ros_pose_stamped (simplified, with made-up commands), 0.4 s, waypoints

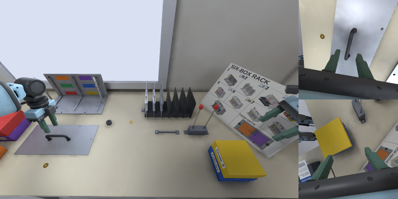R 400 -452 207, -2 45 -90, 97 -22 -13, 80. L 474 471 101, -26 1 -97, 97 -2 -26, 40. Base. Head 0 44. Camera 154 0 592, 72 0 -69, 0 -100 0
right_pose: {position: {x: 0.4003, y: -0.4522, z: 0.2074}, orientation: {x: -0.769, y: -0.597, z: -0.131, w: 0.188}}
right_gripper: {position: 0.0802}
left_pose: {position: {x: 0.4743, y: 0.4708, z: 0.1009}, orientation: {x: -0.709, y: -0.693, z: 0.089, w: 0.095}}
left_gripper: {position: 0.0404}
base: {forward: 0.0000, left: 0.0000, turn_left: 0.000}
head: {pan: -0.001, tilt: 0.768}

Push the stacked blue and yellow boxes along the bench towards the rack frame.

right_pose: {position: {x: 0.3921, y: -0.4627, z: 0.2025}, orientation: {x: -0.775, y: -0.589, z: -0.134, w: 0.187}}
left_pose: {position: {x: 0.4740, y: 0.4708, z: 0.1002}, orientation: {x: -0.709, y: -0.693, z: 0.089, w: 0.095}}
head: {pan: -0.003, tilt: 0.768}
